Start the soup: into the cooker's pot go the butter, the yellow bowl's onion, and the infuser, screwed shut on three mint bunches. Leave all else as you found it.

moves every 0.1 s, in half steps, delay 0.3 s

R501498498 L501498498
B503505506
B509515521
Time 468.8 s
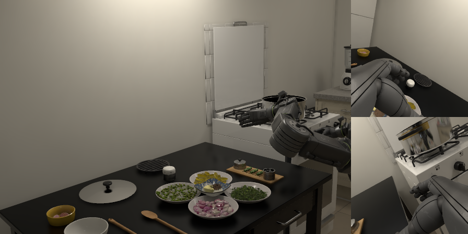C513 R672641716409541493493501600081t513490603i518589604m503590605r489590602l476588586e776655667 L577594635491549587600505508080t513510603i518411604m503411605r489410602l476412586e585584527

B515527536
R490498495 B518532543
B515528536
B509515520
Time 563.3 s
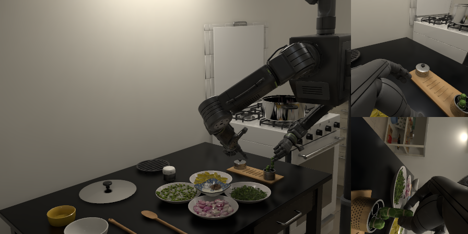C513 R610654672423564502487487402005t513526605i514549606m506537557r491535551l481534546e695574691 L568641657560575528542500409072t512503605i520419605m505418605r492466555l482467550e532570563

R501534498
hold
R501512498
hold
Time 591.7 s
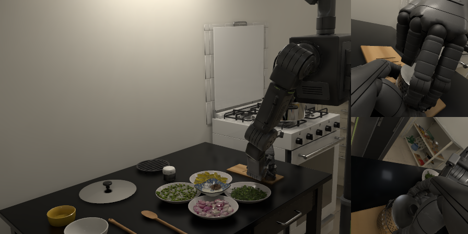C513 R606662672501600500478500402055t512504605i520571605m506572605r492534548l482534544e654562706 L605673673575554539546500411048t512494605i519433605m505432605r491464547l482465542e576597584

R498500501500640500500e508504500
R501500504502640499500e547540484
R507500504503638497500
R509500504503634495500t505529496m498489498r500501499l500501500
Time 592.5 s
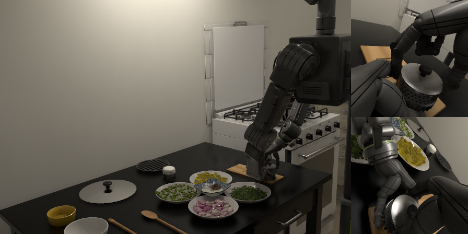C513 R605662673499600499402499522055t513504605i521571606m506572605r491536547l482535543e666565705 L605672673575553539546500411049t511494605i519433605m506432605r491464547l482465542e576597585

Rt510527496m499487497
hold
Rt514527496i495487498
R501498498
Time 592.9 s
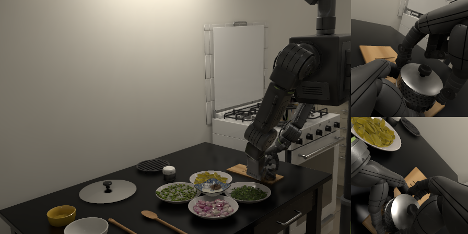C513 R605662673499600500426500567054t508505604i523571605m505572605r491536547l482535543e666573700 L605672673575553538545499411049t510493604i520433605m506431605r491464547l482465542e576597585

Re490498501
Ri495485499m500488498
Lt507465491m498518495
hold
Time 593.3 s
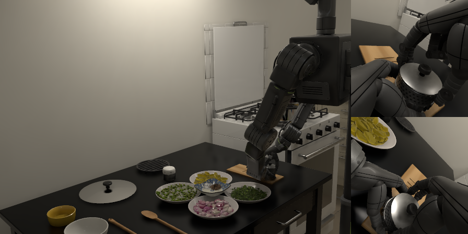C513 R606662673499600500429500571054t512505605i523572605m504572605r491536547l482535543e666574699 L606673673575554538545499411047t511493604i520433605m506432605r491464547l482465542e576597585

Lt506473495i498512498m499513497
Lt501491500i500504500m500504500
Lt499500500i500499500m501499500
Lt499501500i500498500m501498500
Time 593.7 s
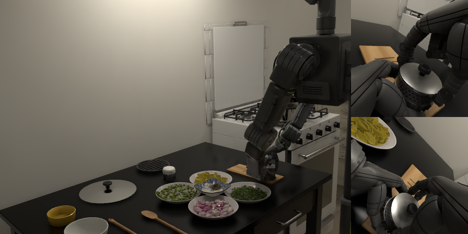C513 R606662673499600500429500571054t513506605i522573605m504572605r491536547l482535543e665574700 L606673673575554538545500411047t511493604i520434605m505432605r491464547l482465542e576597585

Lt500501500i500498500m500498500
Rt500526497i497483499 Lt501501500i500498500m500498500
Rt497526497m502490498 Lt501504500i500494500m500495500r500501501l500500501
Rt495526497 Lt502508500i500489500m500490500r500500503
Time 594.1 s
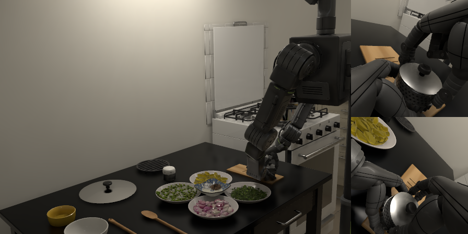C513 R606662673499600500429500571054t520505605i520573605m503571605r491536547l482535543e665574700 L605673673575554538546500411052t510496604i520432605m506430606r491464547l482465542e576597585

Lt502508500i500489500m500490500r500501504l501502504
Rt496526496 Lt501504500r501503504l501502505
Lm499497499r500501505
Lr500501504
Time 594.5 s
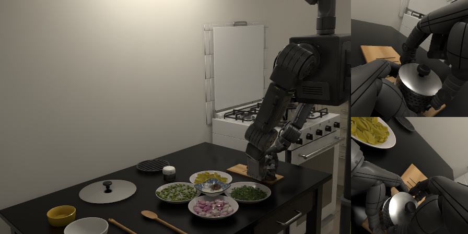C513 R606662673500600500430500571054t520505605i520573605m503571605r491536547l482535543e665574700 L605673673575554539546500411061t511499604i520425605m506425606r491465548l481465543e576597584

Rt498527496i498485498m502489498 L497496497l500500501
L482486489r500500502l500500501
R499496498 L465472479l500500501
R499478498 L445446468l500500501
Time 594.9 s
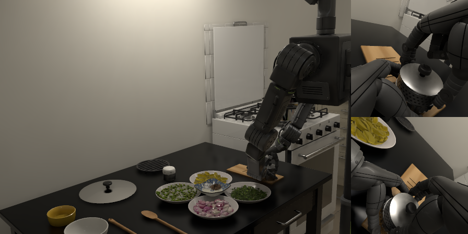C513 R606662673500600500430500571055t516505605i520573605m503571605r491536547l482535543e665574700 L605673673575554539546500411072t512504604i520418605m505418605r491466554l482467548e576597584

R499454498t499527496i498485499m502489498 L434424461
R498428501 L427400457501498502500
R494412508502500501500 L426384453501496504500l501500501
R485400527506500505500e517448530 L422378446500490508500
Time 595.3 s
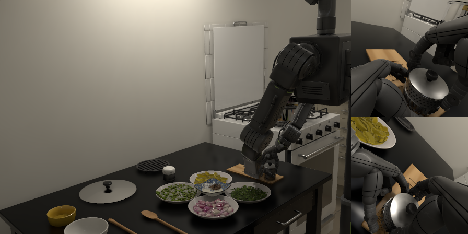C513 R606662673500600500430500571055t515505605i520573605m504571605r491536547l482535543e665574700 L601669671575554539547500411073t512504604i520418605m505418605r491466555l482467549e569597579

R475394549509498508500e520438532 L418378441501486510500
R465392571512498513500e524432533 L414382436500484515500e439450391
R458392583515496514500e529430527 L412386434500482515500e446444395
R456392590515496516500e530432525 L411388432501482516500
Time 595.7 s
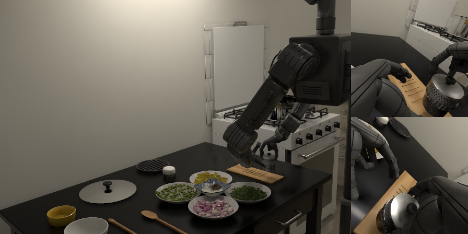C513 R605649675499600501430499571055t513505605i521573605m504572605r491536547l482535543e669567704 L588652664572556541549501413073t512504604i520418605m505418605r491466556l482467550e552591563

R455392595515496516500e528436519 L411388432501480516500
R453392595515496516500e530438516 L411388432501480516500
R453392595515496516500e526444511 L411388432501480516500
R453392595516496518500e523450508 L409388433501480516500
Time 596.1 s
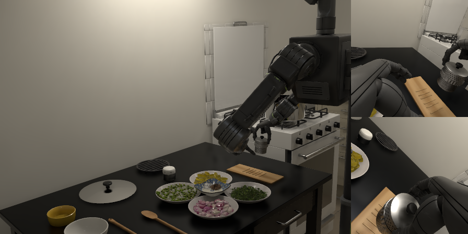C513 R598631688491599508429488569055t513505605i521573605m504572605r491536547l482535543e673556709 L573633653562562547557505418073t512504604i520418605m505418605r492466556l482467550e543583545

R455392595516496518500e521452506 L409388433501480516500
R455392595518496518500 L412388434501480516500
R455392595518496518500 L412390434499480517500
R453390595516496518500 L412390434499480517500
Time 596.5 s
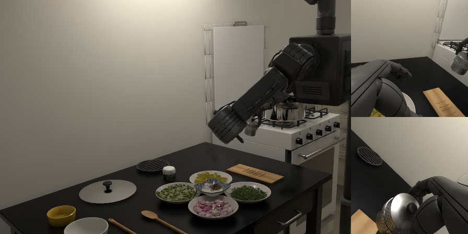C513 R589613704482597516429476566055t513505605i521573605m504572605r491536547l482535543e678546711 L557615642550568554565511425073t512504604i520418605m505418605r492466556l482467550e538571530

R454392593515496516500 L412392434499482517500
R457398588515496516500 L417396439501482516500
R463408580515498514500e491474505 L427406444500484515500
R469424565512498513500e487480504 L440422453500486513500
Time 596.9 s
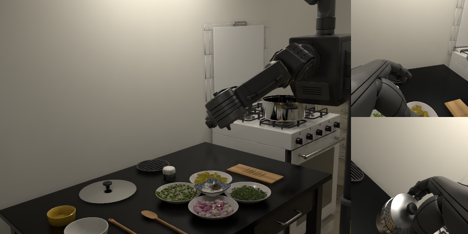C513 R581596720472593524430463562055t513505605i521573605m504572605r491536547l482535543e680540712 L542597632536573558572517433073t512504604i520418605m505418605r492466556l482467550e536555517

R476440553509498510500e487482504 L451436462501488510500
R486460531506498507500 L470460475
R494478516
L496492495
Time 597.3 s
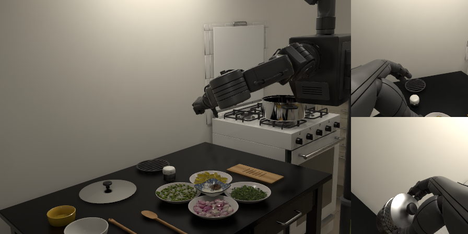C513 R574580735464588530433453557055t513505605i521573605m504572605r491536547l482535543e679535712 L529581622524576561577524440073t512504604i520418605m505418605r492466556l482467550e538540508

Ri496484499m502488498
R501498498
hold
hold
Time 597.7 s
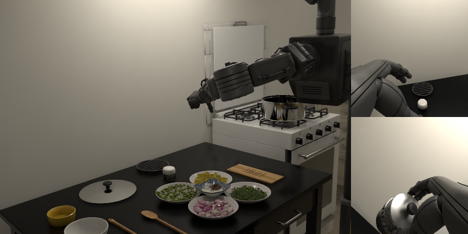C513 R572575739462587532433450555055t513505605i521573605m504572605r491536547l482535543e679534712 L524576620520576562578526443073t512504604i520418605m505418605r492466556l482467550e540536505

hold
L504502499
hold
hold
hold
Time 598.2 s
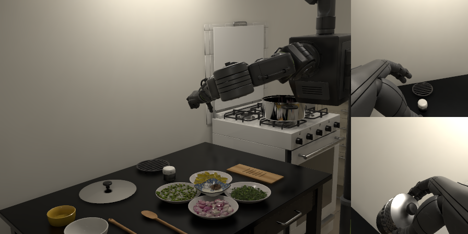C513 R571575739461587532433450555055t513505605i520573605m504572605r491536547l482535543e679534712 L524576620520576562578526443073t512504604i520418605m505418605r492466556l482467550e540536505

hold
B497498500
L503498497 B488492500
B475484499
B463476499
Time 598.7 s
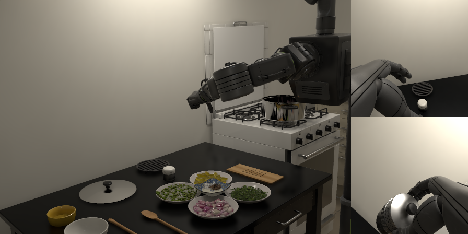C513 R571575739461587532433450555055t513505605i520573605m504572605r491536547l482535543e679534712 L524576620520576562578526443073t512504604i520418605m505418605r492466556l482467550e540536505

B454471498
B451469498
B452470498
R494502500500500500500 B458473499
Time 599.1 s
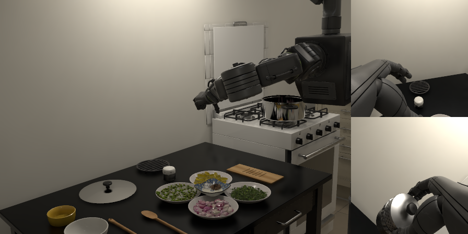C513 R581576738462587532433450555055t513505605i520573605m504572605r491536547l482535543e691534711 L534577618521576562578525443073t512504604i520418605m505418605r492466556l482467550e551535504

B467479499
L490504501500500500500 B480487499
R491500498 B491494500
B493491500
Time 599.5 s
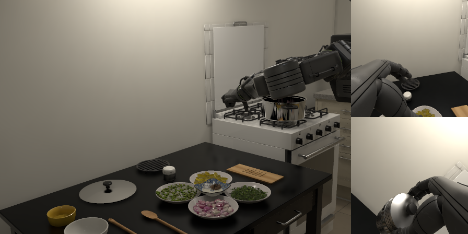C513 R609575735461586532434449556055t513505605i520573605m504572605r491536547l482535543e714534708 L561575616520576562577526442073t512504604i520418605m505418605r492466556l482467550e573536501

B486479499
B476466498
B470459498
B469458498
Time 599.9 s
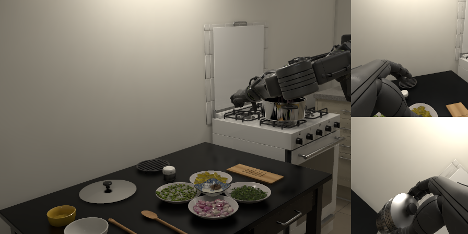C513 R614575734462586532434450556055t513505605i520573605m504572605r491536547l482535543e721534707 L566576615520576562577526442073t512504604i520418605m505418605r492466556l482467550e581536501

B472463498
B480473499
B491487499
B498491500
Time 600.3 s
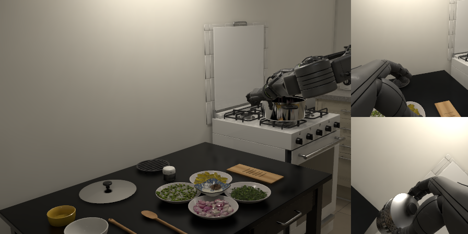C513 R636575740461586533435449556055t513505605i520573605m504572605r491536547l482535543e742534712 L587575621520576562577527442073t512504604i520418605m505418605r492466556l482467550e599536506

B500483499
B499468499
B498457498
B497452499
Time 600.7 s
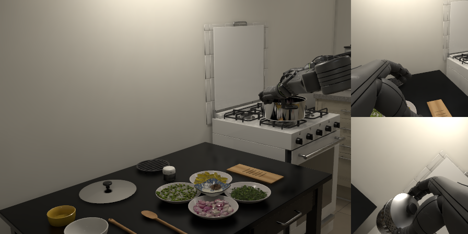C513 R645575742462586533434450556055t513505605i520573605m504572605r491536547l482535543e750534715 L596576624521576562577527442073t512504604i520418605m505418605r492466556l482467550e609536509

B497456498
B498466499
B499482499
B502491500
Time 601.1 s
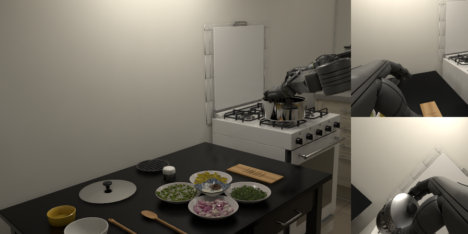C513 R657575755462586533435450557055t513505605i520573605m504572605r491536547l482535543e763534726 L607576637521576561576526441073t512504604i520418605m505418605r492466556l482467550e619536522

B508486500
B516472499
B522459498
B525452498
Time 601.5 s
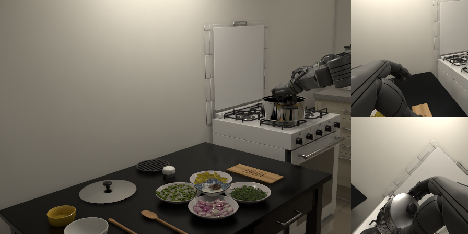C513 R663576763462586533435450557055t513505605i520573605m504572605r491536547l482535543e769534733 L614576645521576561576526441073t512504604i520418605m505418605r492466556l482467550e626535529

B524452498
B521460498
B515473499
B507488500
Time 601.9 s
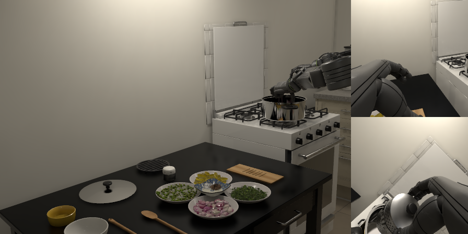C513 R668575779462586533435450557055t513505605i520573605m504572605r491536547l482535543e774534750 L617576661521576561576526441073t512504604i520418605m505418605r492466556l482467550e629537547

hold
hold
hold
hold
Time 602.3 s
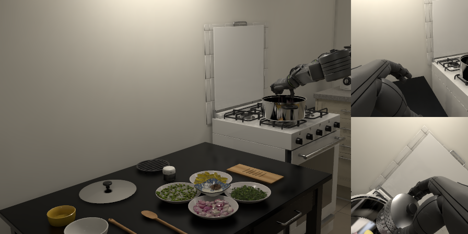C513 R672576795462587533435450557055t513505605i520573605m504572605r491536547l482535543e778534764 L621576677522576561576526440073t512504604i520418605m505418605r492466556l482467550e633535560

hold
hold
hold
hold
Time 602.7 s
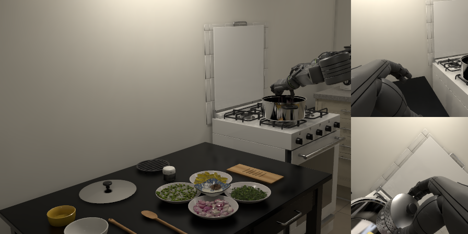C513 R671575792462586534435450557055t513505605i520573605m504572605r491536547l482535543e777534763 L620576674522576562576527441073t512504604i520418605m505418605r492466556l482467550e632536560

hold
hold
hold
hold
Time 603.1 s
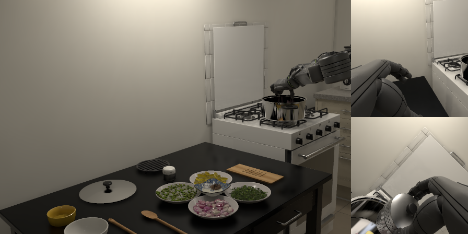C513 R671575793462586533435450557055t513505605i520573605m504572605r491536547l482535543e778534763 L621576675522576561576526440073t512504604i520418605m505418605r492466556l482467550e632536560

hold
Rt502527497m502488498
R501498498
R487506504491500492500
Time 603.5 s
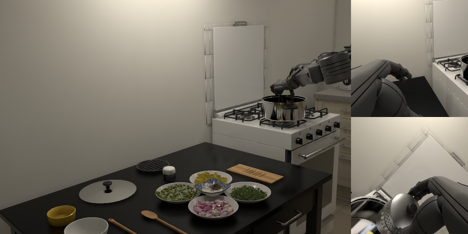C513 R671575793462586533435450557055t513505605i520573605m504572605r491536547l482535543e777534763 L620576675522576561576526440073t512504604i520418605m505418605r492466556l482467550e632536560

R464520513481502478500
R437538521468502463500
R416556527459502454500
R419576524460502457500
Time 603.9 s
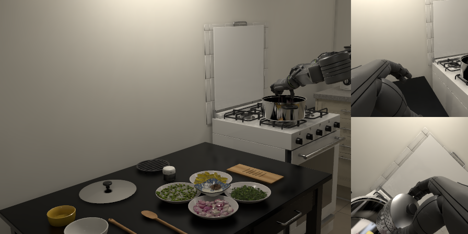C513 R671576793463587533435451558055t513505605i519572605m505572605r491536547l482535543e777534763 L621576675522576561576526441073t512504604i520418605m505418605r492466556l482467550e632536560

R434592517469502465500
R461604509481500478500e402528487
R484612503
R498614501497500497500
